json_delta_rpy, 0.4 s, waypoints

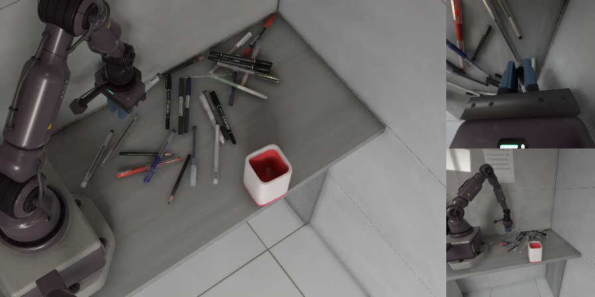R 271 179 74, -7 4 -100, -28 96 6, 15. Camera 6 -539 1248, 29 38 -88, 82 -57 2

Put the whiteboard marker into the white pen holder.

{"arm": {"position": {"x": 25.4, "y": -57.7, "z": 80.1}, "rotation": {"roll": -13.6, "pitch": 13.2, "yaw": 14.0}, "grip": 0.10}}
